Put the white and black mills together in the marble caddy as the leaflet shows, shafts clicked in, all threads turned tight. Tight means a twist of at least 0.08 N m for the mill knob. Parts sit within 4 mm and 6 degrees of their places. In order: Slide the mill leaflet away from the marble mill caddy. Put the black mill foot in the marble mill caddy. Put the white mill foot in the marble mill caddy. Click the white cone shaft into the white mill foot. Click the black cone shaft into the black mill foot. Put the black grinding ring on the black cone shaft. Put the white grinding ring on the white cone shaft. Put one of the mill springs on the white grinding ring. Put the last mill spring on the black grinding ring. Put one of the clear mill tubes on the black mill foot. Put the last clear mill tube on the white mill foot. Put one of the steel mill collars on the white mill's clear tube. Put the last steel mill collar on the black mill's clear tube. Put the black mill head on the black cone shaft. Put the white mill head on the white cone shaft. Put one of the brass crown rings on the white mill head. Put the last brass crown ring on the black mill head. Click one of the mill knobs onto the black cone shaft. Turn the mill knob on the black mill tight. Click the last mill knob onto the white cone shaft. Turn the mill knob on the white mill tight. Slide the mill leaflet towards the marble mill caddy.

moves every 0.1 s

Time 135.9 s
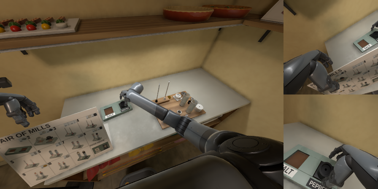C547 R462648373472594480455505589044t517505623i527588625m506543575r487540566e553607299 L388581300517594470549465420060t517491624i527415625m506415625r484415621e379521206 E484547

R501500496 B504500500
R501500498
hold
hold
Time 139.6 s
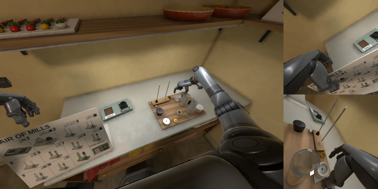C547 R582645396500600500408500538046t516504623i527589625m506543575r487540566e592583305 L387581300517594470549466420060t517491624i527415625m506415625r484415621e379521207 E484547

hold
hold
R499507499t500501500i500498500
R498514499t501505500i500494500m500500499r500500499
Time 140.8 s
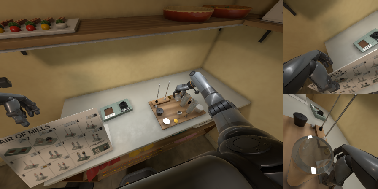C547 R581656396500600500408500538036t517509624i526579625m506544575r487540567e587585307 L387581300517594470549466420060t517491624i527415625m506415625r484415621e379521207 E484547

Rt500502500i500495500
Rt500503500i500495500
Rt500502500i500497500m500500499r500500499
Rt500507500i499493499m500500497r500500498
R500499500t501512499i499489498r500500497
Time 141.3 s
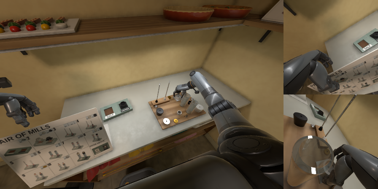C547 R581656396500600500408500538032t517511624i526575625m506544573r487541566e587585307 L387581300517594470549466420060t517491624i527415625m506415625r484415621e379521207 E484547

R500493500t501513499i499488498m500500497r500500497
R498484500t501515498i499486497m500500497r500500497e511496494
R490476502m500500497r500500497
R480472504500499500500m500500497r500500497
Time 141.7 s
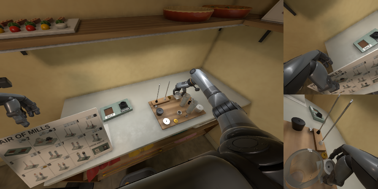C547 R578648397500600500408500538030t516512623i526575625m506544570r487541562e590584305 L387581300517594470549466420060t517491624i527415625m506415625r484415621e379521207 E484547

R468472506499498500500m500500497r500500497
R458475507498498500500
R452480508499498500500t503514499m500500497r500501497
R449483507499498501500
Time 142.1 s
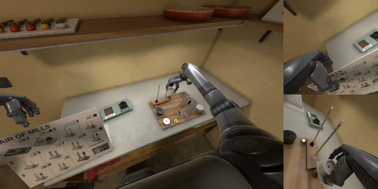C547 R559638399500600498406501535031t516512623i526575625m506544566r487541558e589583307 L388581300517594470549466420060t517491624i527415625m506415625r484415621e379521207 E484547

R450486506m500500497
R449487505499499501500m500501498r500501499
R448489503
R448491502500499500500
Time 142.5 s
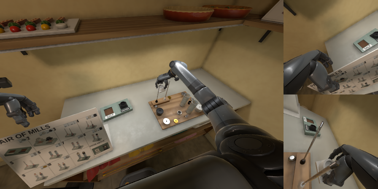C547 R536633401499600497406500534031t517512624i526575625m506545564r486542557e581584311 L387581300517594470550466420060t517491624i527415625m506415625r484415621e379521207 E484547

R448492500
R448492498
R448494495
R448495493500499500500e482501507
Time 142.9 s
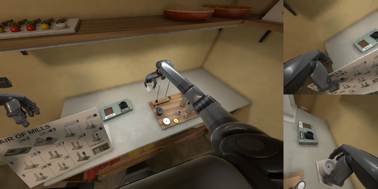C547 R514630400499600496406501533031t517512624i526575625m506545564r486542557e572586314 L387581300517594470550466420060t517491624i527415625m506415625r484415621e379521207 E484547

R449496489e483501505
R449496486
R451498483
R452498480501499500500
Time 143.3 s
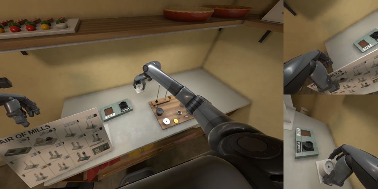C547 R491629393500600496405501533031t517512624i526575625m506545564r486542557e565587316 L387581300517594470550466420060t517491624i527415625m506415625r484415621e379521207 E484547

R453499477
R453501475
R455503474
R455504473501500500500
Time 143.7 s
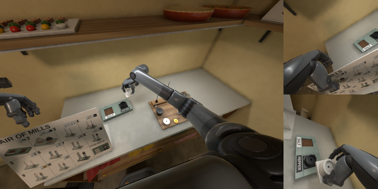C547 R471630382500600497405501532031t517512624i526575625m506545564r486542557e557591315 L387581300517594470549466420060t517491624i527415625m506415625r484415621e379521207 E484547

R456506472
R457507471
R457509471501500500500
R457512471
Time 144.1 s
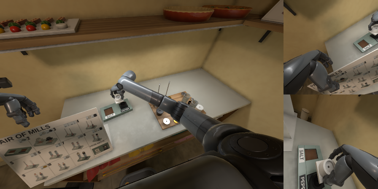C547 R451634370500600498405501532031t517512624i526575625m506545564r486542557e547594313 L387581300517594470549466420060t517491624i527415625m506415625r484415621e379521207 E484547

R459515472501501500500
R461518473
R467522477501501500500e480504494
R475523483502501500500e487499499
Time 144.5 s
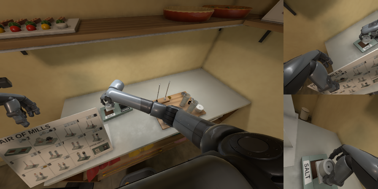C547 R436642359501600500406501534031t517512624i526575625m506545564r486542557e537596310 L388581300517594470549466420060t517491624i527415625m506415625r484415621e379521207 E484547

R485520491501501501500e492498499
R494516496500501501500e495501497
R499509499
R500503499
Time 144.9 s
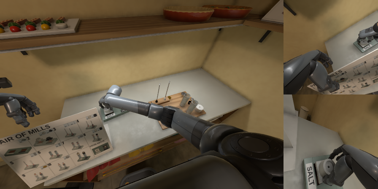C547 R432648357500600500406500535031t517512624i526575625m506545564r486542557e534596309 L387581300517594470550466420060t517491624i527415625m506415625r484415621e379521207 E484547

hold
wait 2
R501501500
R501503501
R501505501500499500500
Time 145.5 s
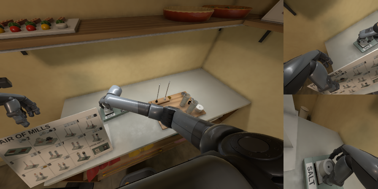C547 R433649357500600500406500535031t517512624i526575625m506545564r486542557e534597309 L388581300517594470549466420060t517491624i527415625m506415625r484415621e379521207 E484547

R500505501
R500504501
R500503500
R500503500
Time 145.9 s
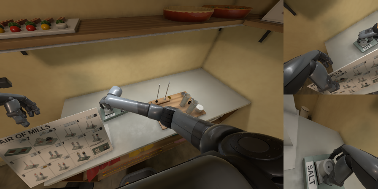C547 R433651358500600500406500534031t517512624i526575625m506545564r486542557e534597308 L388581300517594470549466420060t517491624i527415625m506415625r484415621e379521207 E484547

R501503500
R501503500
R501503500
R500503500
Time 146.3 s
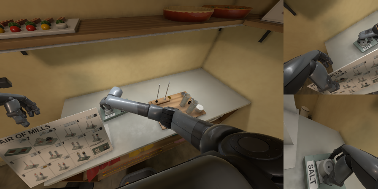C547 R433653358500600500406500534031t517512624i526575625m506545564r486542557e534597308 L388581300517594470549466420060t517491624i527415625m506415625r484415621e379521207 E484547

R500503500
R500503500
R500503499
R500503499
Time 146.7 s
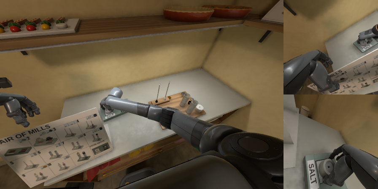C547 R433654358500600500406500534031t517512624i526575625m506545564r486542557e533597308 L388581300517594470549466420060t517491624i527415625m506415625r484415621e379521207 E484547

R500503500
R500499500
hold
R500500500
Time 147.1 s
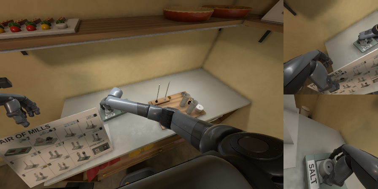C547 R433654358500600500406500534031t517512624i526574625m506545564r486542557e533597308 L388581300517594470549466420060t517491624i527415625m506415625r484415621e379521207 E484547

hold
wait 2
Rt501507500i499493499
R500499500t500501500i500499500
Rt500499500i500501500
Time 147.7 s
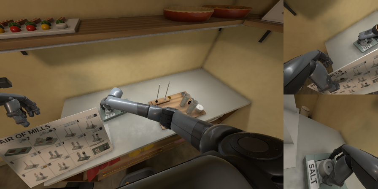C547 R433654357500600500406500534033t516511624i526575625m506545564r486542557e533597308 L388581300517594470549466420060t517491624i527415625m506415625r484415621e379521207 E484547

R500499500t500499500i500502500
Rt500498500i500502500
Rt500498500i500502500
Rt501493500i501510500m500499504r500499504
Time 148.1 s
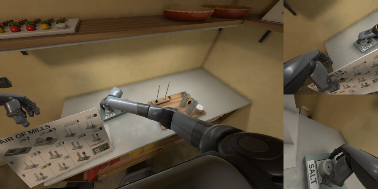C547 R433654357500600500406500534036t516509624i526577625m506545564r486542557e533597308 L387581300517594470549466420060t517491624i527415625m506415625r484415621e379521207 E484547

Rt501495500m500499507r500499505
Rt500498500m500499507r500499505
R500499500m500500506r500499505
R500493500i500501500m500500504r500499505
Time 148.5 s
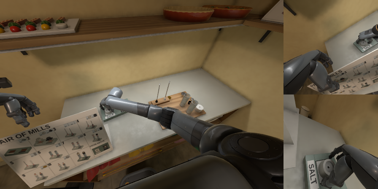C547 R433654357500600500406500534044t517505624i527587625m506543572r487541563e533597308 L388581300517594470549466420060t517491624i527415625m506415625r484415621e379521207 E484547

R501485500m500500503
R506481500
R513482501499502500500
R523489501497508500500
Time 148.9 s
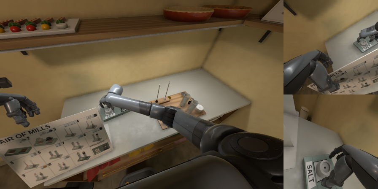C547 R435646358500600500406500535044t517505624i527587625m506543575r487540566e537597309 L388581300517594470549466420060t517491624i527415625m506415625r484415621e379521207 E484547

R533495501496513500500t500501500i500497500
R539499500495515501500t500506500i499491500
R541500501494517502500t500510500i499488500
R542501500494517502500t500509500i499488500
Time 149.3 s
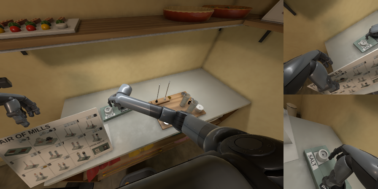C547 R451645358497600493417502555035t517510624i526579625m506543575r487540566e551603305 L387581300517594470549466420060t517491624i527415625m506415625r484415621e379521207 E484547

R542500499494517502500t500508500i499495500
R541499499495517502500t500507500i499495500
R541499498495516502500t500508500
R541498498495516503500t500500499i499495499
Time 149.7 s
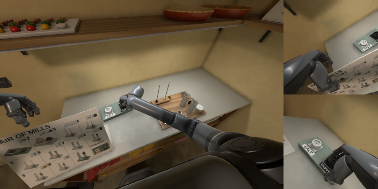C547 R469645357490599486433504574021t517520624i526571625m506543575r487540566e565608296 L387581300517594470549466420060t517491624i527415625m506415625r484415621e379521207 E484547

R541497498495517503500t500500499i500499500
R540498498495517503500t500501500i500499500
R539498498496517504500t501508499i500495499m500500499r500500499
R539498497497517504500t500503500i500501500m500500501r500500501
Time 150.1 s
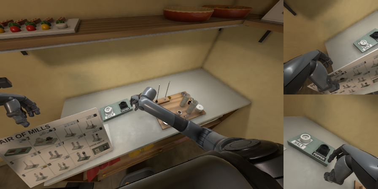C547 R487643356480597483455506589017t517522623i525568625m506543574r487540566e576611286 L387581300517594470549466420060t517491624i527415625m506415625r484415621e379521207 E484547

R538498497497516504500t500503500i500497500m500501500r500500499
R538498499497517504500t499498501i500503501m500500501r500500501e519500476
R537498499497517504500
R536499500497516504500t500499500
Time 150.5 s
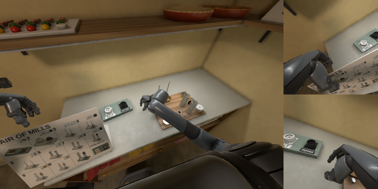C547 R503642355470594486479508597017t516523624i525569625m506544575r487540567e585612274 L387582300517594470549466420060t517491624i527415625m506415625r484415621e379521207 E484547

R535500502498517505500
R535501503498517505500
R534501504498517505500
R534501507499517505500
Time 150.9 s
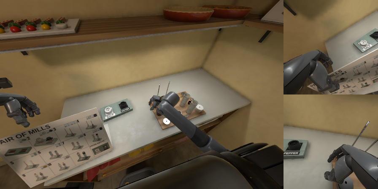C547 R519642357459591492504511599017t517523623i526570625m506544575r487540567e588612263 L387582300517594470549466420060t517491624i527415625m506415625r484415621e379521207 E484547

R533502508500517505500
R533503509500517505500
R532502511500517505500
R532502514500517505500
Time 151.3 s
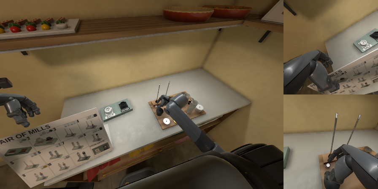C547 R533643362451587503529512595017t517523623i526570625m506544575r487540567e587614256 L387582300517594470549466420060t517491624i527415625m506415625r484415621e379521207 E484547

R531502515501517505500
R530502517501517505500
R530501519502517505500
R528501521502517505500e492505504
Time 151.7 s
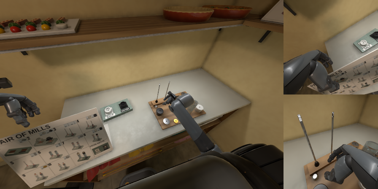C547 R546643370447583518551514585017t517523623i526570625m506544575r487540567e583616254 L387582300517594470549466420060t517491624i527415625m506415625r484415621e379521207 E484547

R526501522503516505500
R521502521503515505500
R515504519502513504500
R508507515502508502500
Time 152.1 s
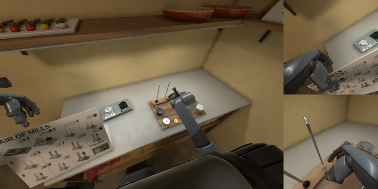C547 R556644380446578533568517572017t517523623i526570625m506544575r487540567e579618258 L387581300517594470550466420060t517491624i527415625m506415625r484415621e379521207 E484547

R502508510501503501500
R500506504
hold
hold
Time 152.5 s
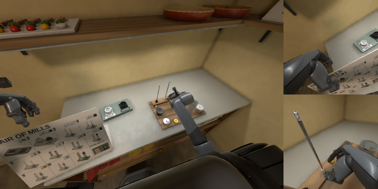C547 R557646382446577535569517570017t517523623i526570625m506544575r487540567e577618259 L387581300517594470550466420060t517491624i527415625m506415625r484415621e379521207 E484547

hold
R497505504501501500500t500501500i500498499
R494510508t500506499i499493498m500500499r500500499
R492512508t500502500i500498500
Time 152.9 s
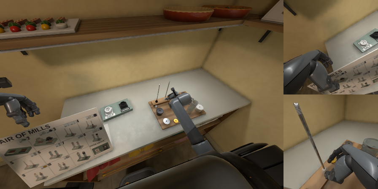C547 R555648384447576536570516570014t517525623i525567624m506544575r487540567e575619261 L387581300517594470549466420060t517491624i527415625m506415625r484415621e379521207 E484547

R492512507t500503500i500498500
R492510506t501509498i499492498m500500497r500500498
R493509504t500503500i500498500m500500501r500500501
R496506502t500502501i500499501m500500501r500500501
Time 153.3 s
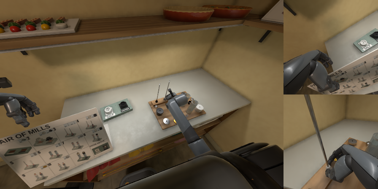C547 R552654387447577536570516570006t517530623i525562624m506543574r487540566e572619263 L388581300517594470549466420060t517491624i527415625m506415625r484415621e379521207 E484547

Rt500495501i500500501
Ri500497501
Ri500496500
Ri500496500
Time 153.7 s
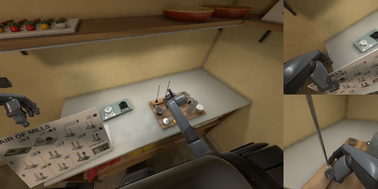C547 R552654387447577536570516570009t517526623i525559625m506544575r487540567e572619263 L387581300517594470549466420060t517491624i527415625m506415625r484415621e379521207 E484547

R500500500i500495500
Ri500495500
Ri500495500
Rt500505499i500496498
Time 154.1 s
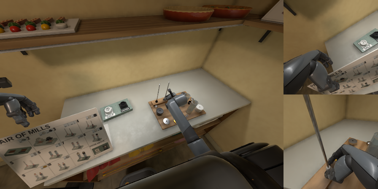C547 R552654387447576536570516570007t517526623i524556626m506544575r487540567e572619263 L387581300517594470549466420060t517491624i527415625m506415625r484415621e379521207 E484547

Rt500510498i499491496m500500497r500500497
Ri499493496
Rm500500497r500500497
Rt501508499m500500497r500500497
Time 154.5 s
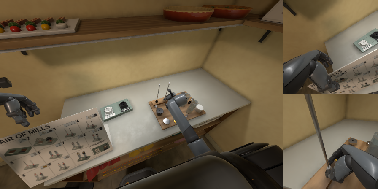C547 R552654387447576536570516570005t516528623i524555624m506544571r487540563e572619263 L388581300517594470549466420060t517491624i527415625m506415625r484415621e379521207 E484547

Rt502507499m500500497r500500497
Rm500500497r500500497
hold
Rm500500497r500501497
hold
